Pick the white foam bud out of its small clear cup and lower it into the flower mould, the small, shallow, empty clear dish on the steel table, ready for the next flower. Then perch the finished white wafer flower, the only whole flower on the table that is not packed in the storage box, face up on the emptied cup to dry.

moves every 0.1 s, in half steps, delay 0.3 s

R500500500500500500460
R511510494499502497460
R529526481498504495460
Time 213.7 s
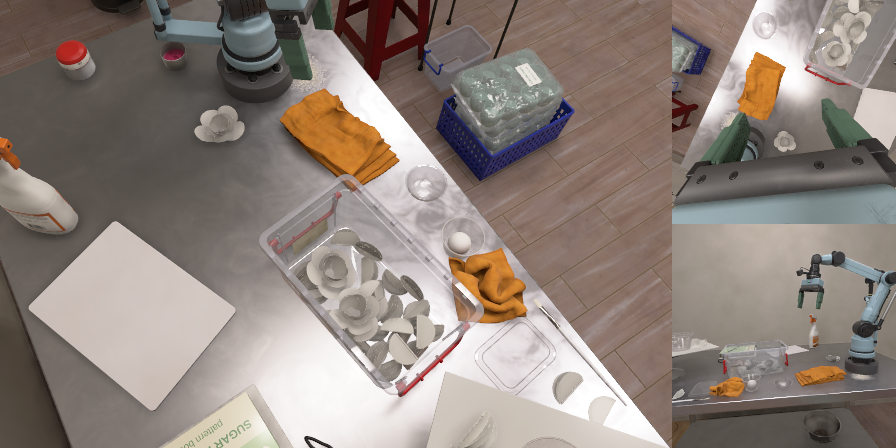C564 R492649389519598488472494404094

R551544466495506490500
R568558455492506486460
R577566450491508484460
R580568447492508482473
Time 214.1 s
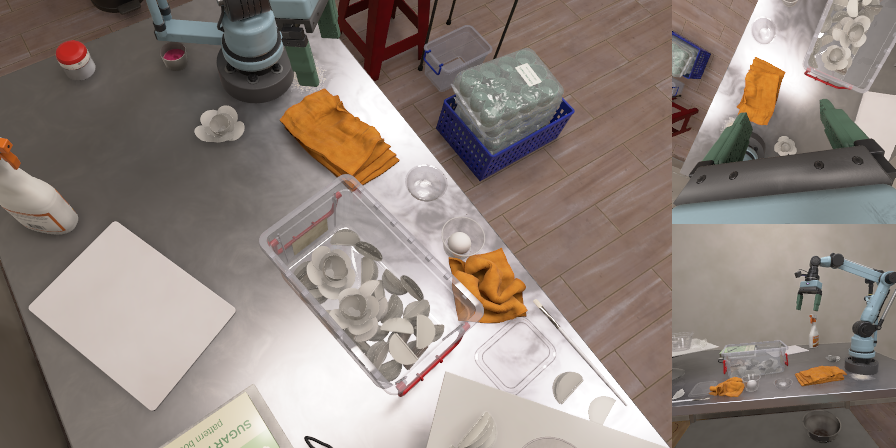C564 R497654386522597487470494405076

R580568447492510482500
R580568447492514482500
R580568447492516482500
R581568445494516483500
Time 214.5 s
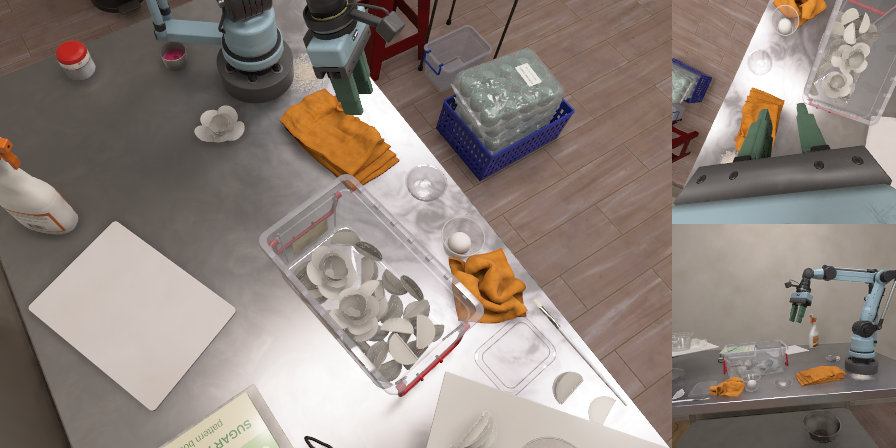C564 R513667376531593480464492407034

R581568445494516483500
R580568447495516481500
R580570447495518481500
R578568446495518481500
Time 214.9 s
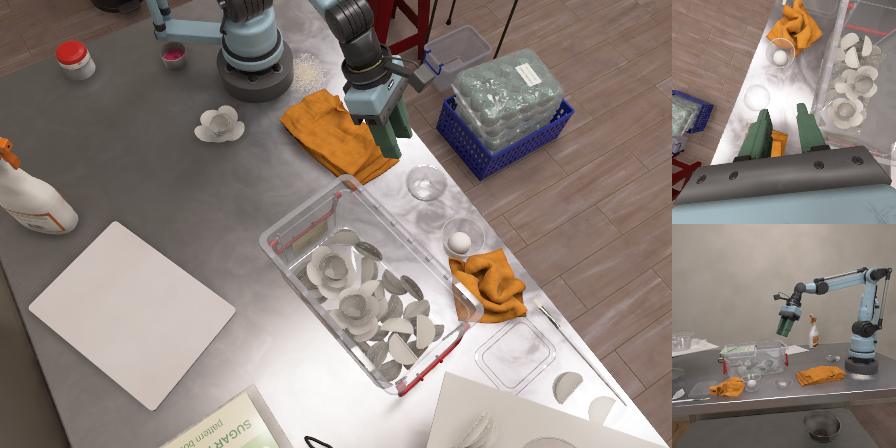C564 R529681366539588473453493412034

R576568446494518483500
R576568448494518483500
R568566455495516485500
R555564463497510490500
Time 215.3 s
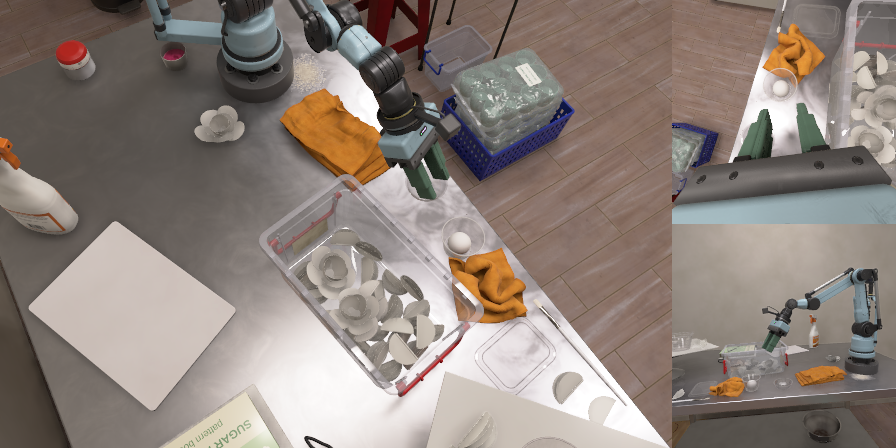C564 R545695356546581464442497418034

R538556474498506495500
R524544483499502497500
R514526492
R505512498
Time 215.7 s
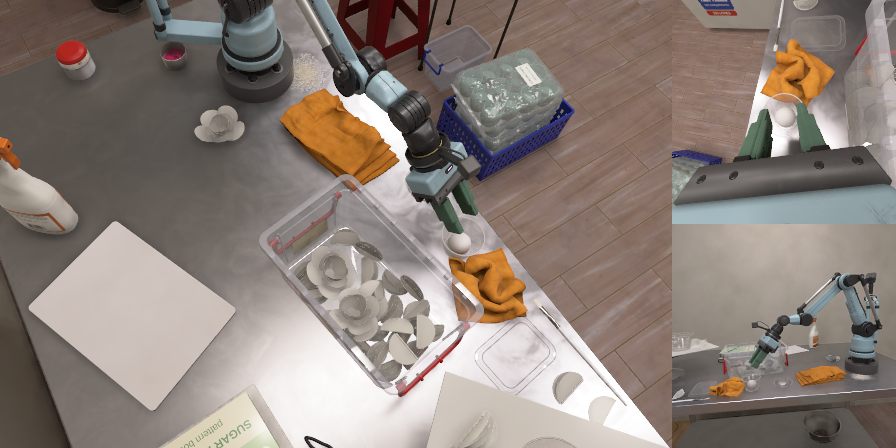C564 R556707348549577459436500423034

hold
hold
R500502500
R503514499
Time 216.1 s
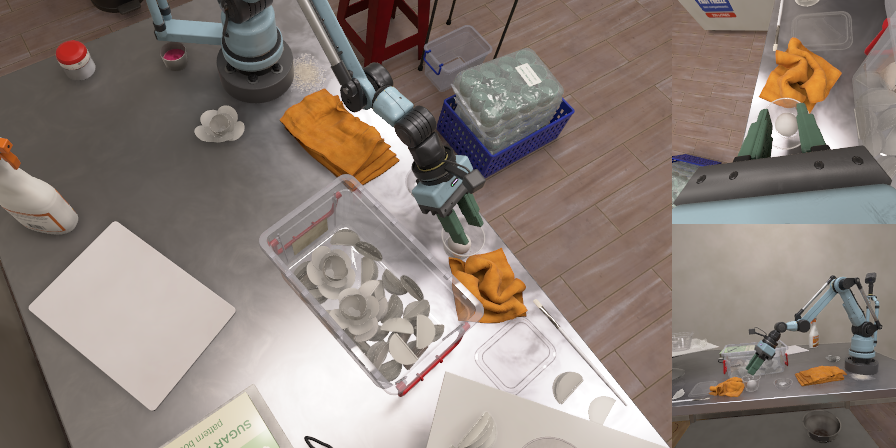C564 R558711347549576459436500423034

R505526498
R504528500
R503524499
R500522500
R500520500
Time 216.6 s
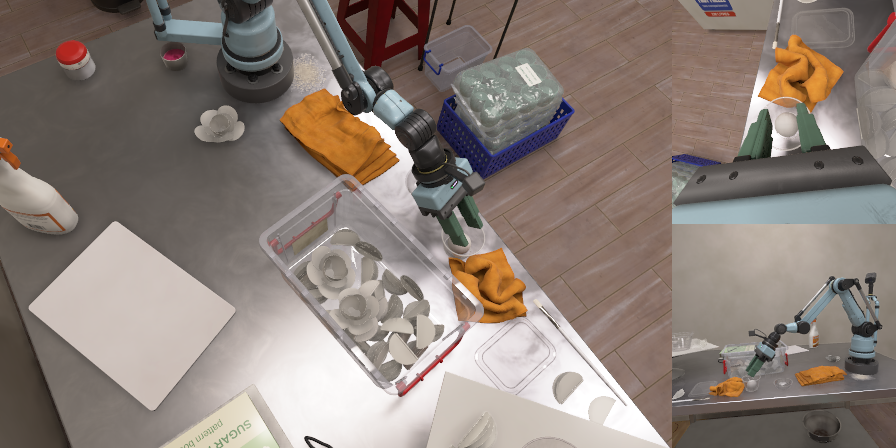C564 R559714347549576459436500423034

R500520500
R500518500
hold
hold
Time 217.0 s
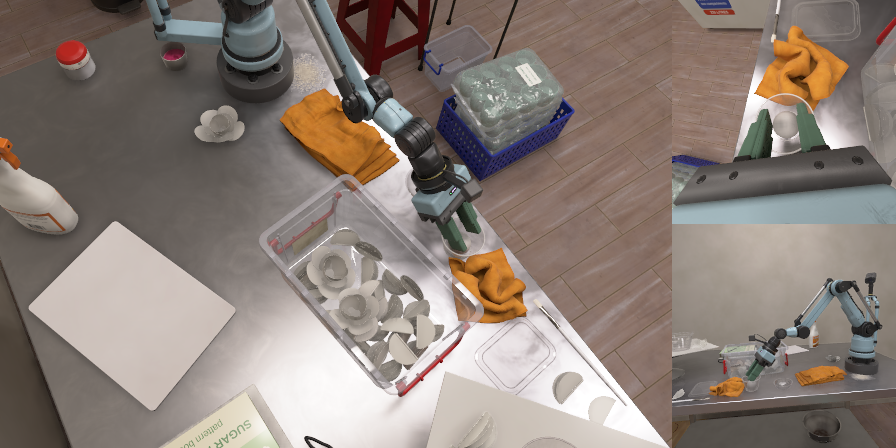C564 R559719347549576458436500423034

R501506498
hold
hold
R501504498502500501495
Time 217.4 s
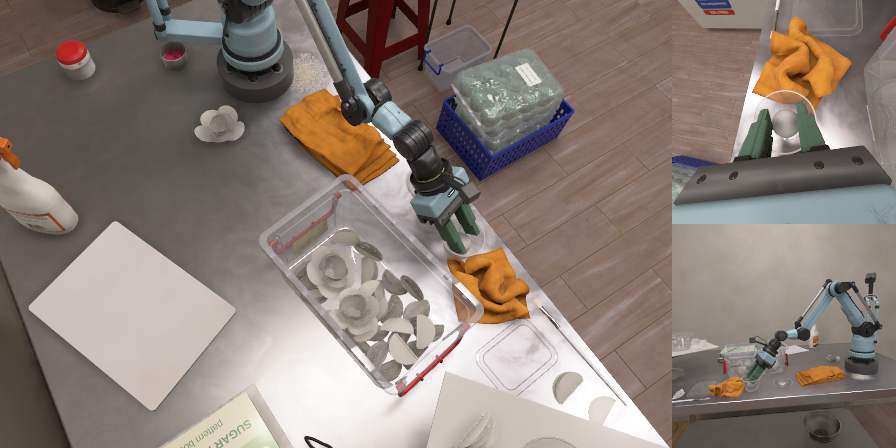C564 R559720347550576458436500423034

hold
hold
R500504500
R500504500500500500490
hold
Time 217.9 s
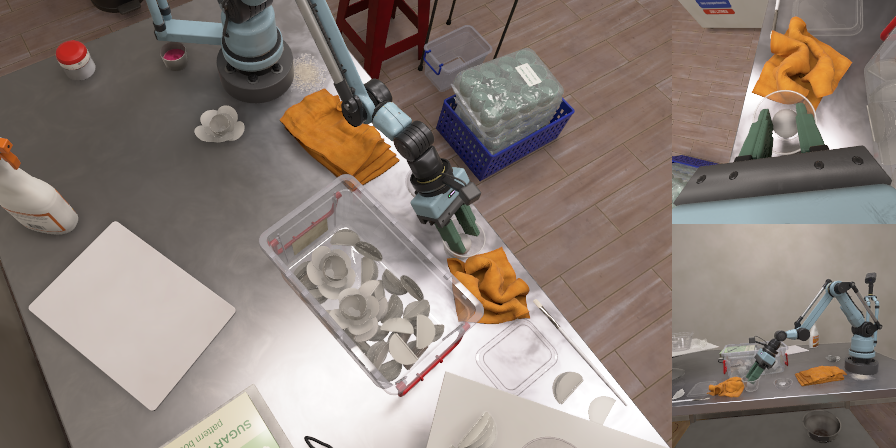C564 R559720347549576459436500423031

hold
R500502500502500501505
R500500500
R500500500500500500500
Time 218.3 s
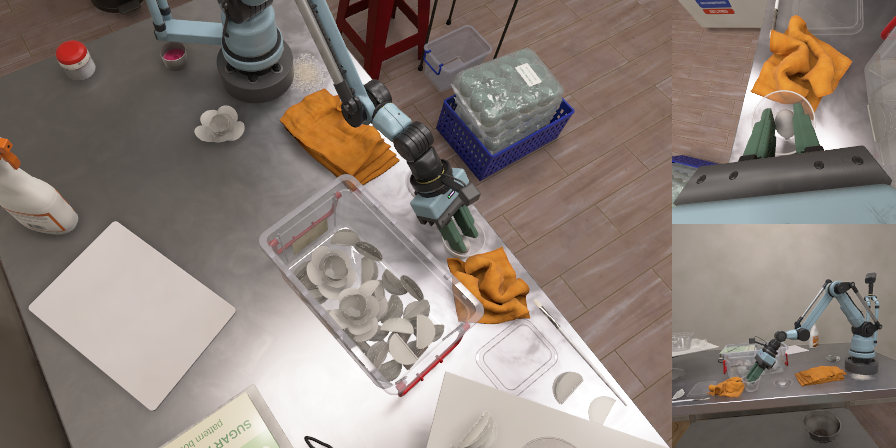C564 R559720347549576458436500423025

hold
hold
hold
hold
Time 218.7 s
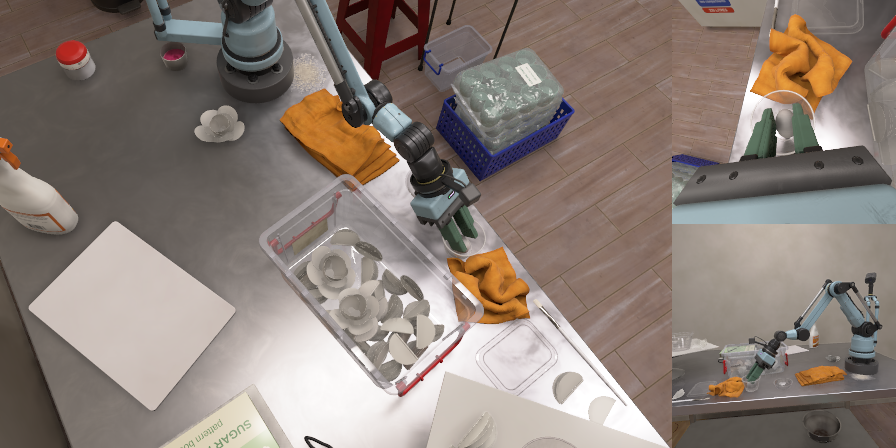C564 R559720347549576459436500423030

hold
R500486500
R500470500500500500497
R500456500500500500509
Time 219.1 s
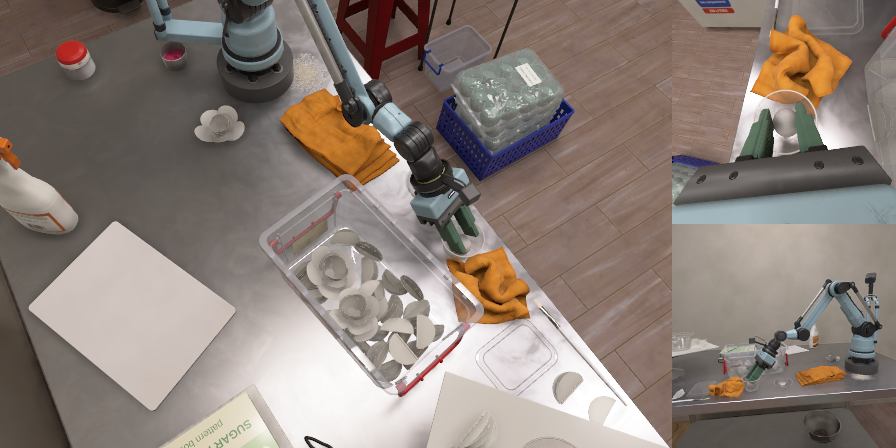C564 R559720347549577459436500423031

R500454500
R500460500
R500470500
hold
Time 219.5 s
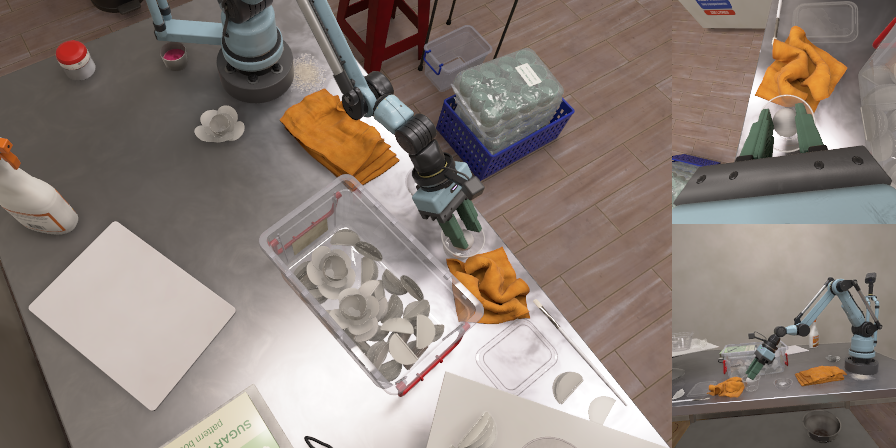C564 R559713347549577459436500423030

R500494500
hold
hold
hold
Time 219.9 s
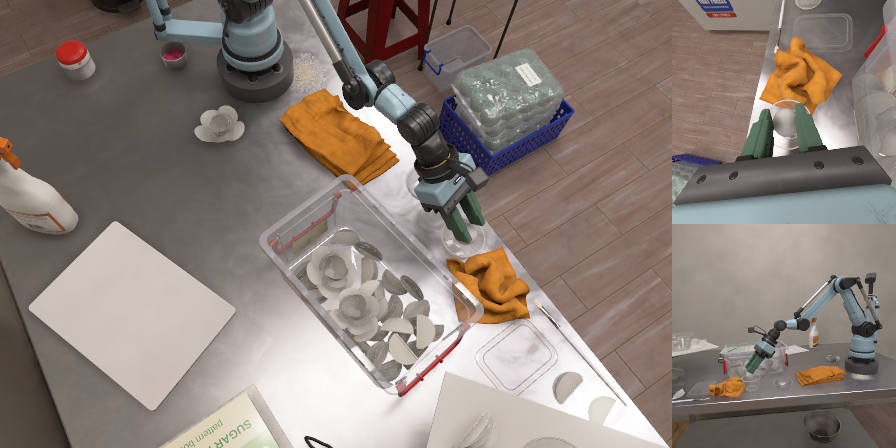C564 R559709347549577459436500423031

hold
R499480504
R495462513500498500500
R486450537501494503500
R477452560503490503500
R469466580504488506500
R466488590506486507500
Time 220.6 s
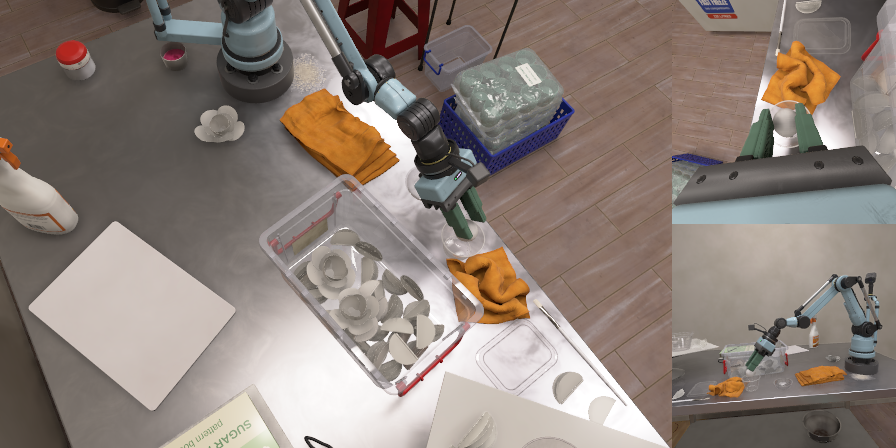C564 R558704349549577459436500423031

R465518592505486508500
R468540578506486507500
R475552561505490504500
R484552543501494503500
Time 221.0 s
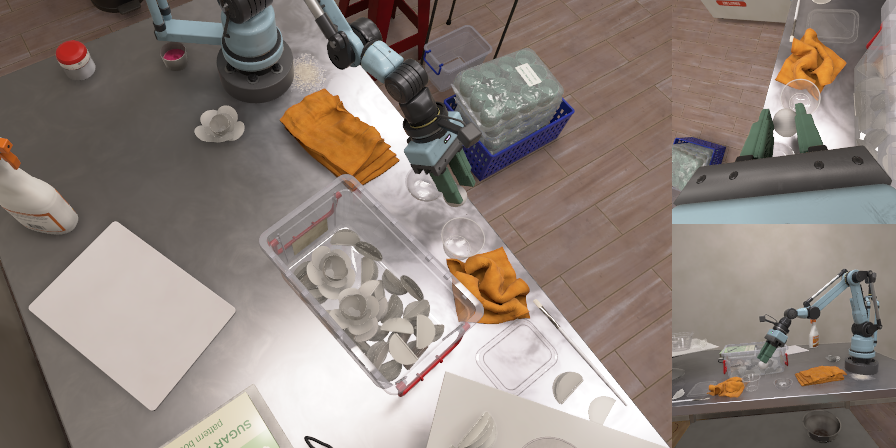C564 R551699365549580466443500418031

R489544528499496502500
R494532517
R496518509502498501500
hold
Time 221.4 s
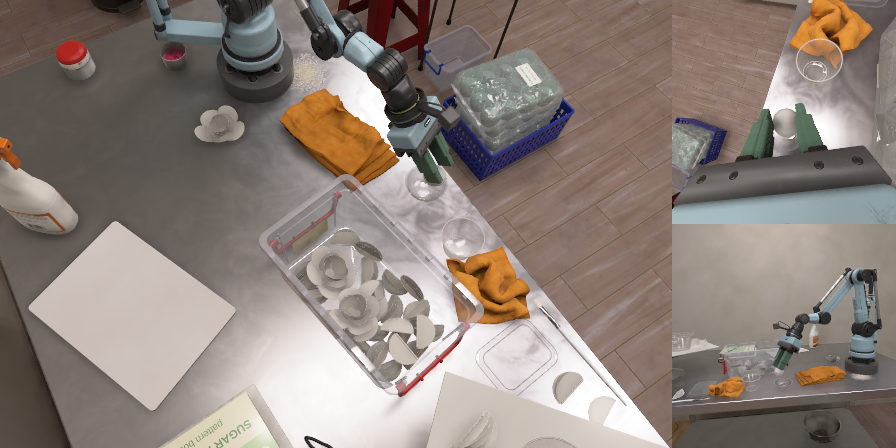C564 R547709376549582470448500414031

hold
hold
R501512498
R501526498
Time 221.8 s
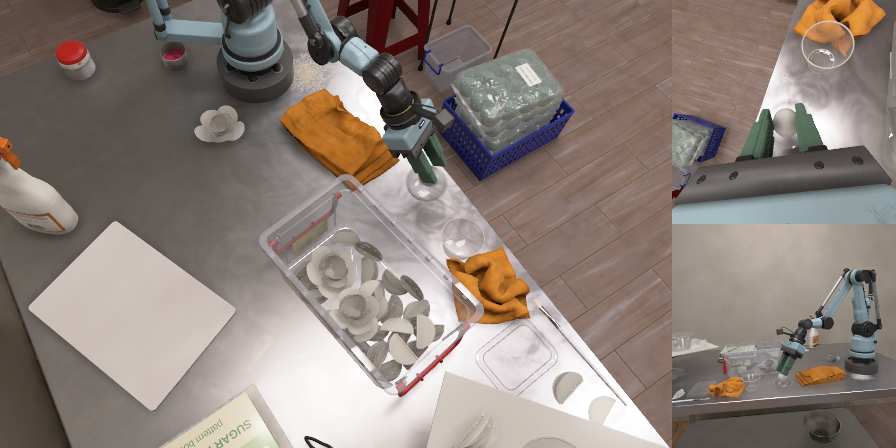C564 R546712378549582471449500414031

R500530500
R500528500
R500522500
R500518500
